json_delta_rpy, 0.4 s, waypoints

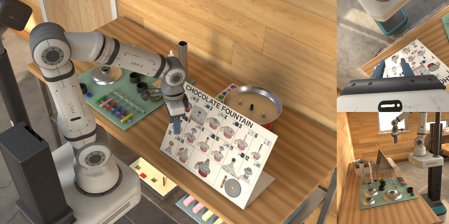R 308 -127 301, 0 -2 -100, 51 86 -2, 44. Base. Camera -453 -906 1384, 50 53 -68, 71 -71 -3

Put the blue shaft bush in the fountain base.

{"arm": {"position": {"x": 36.2, "y": 136.8, "z": -49.9}, "rotation": {"roll": 0.9, "pitch": -0.6, "yaw": -11.4}}}
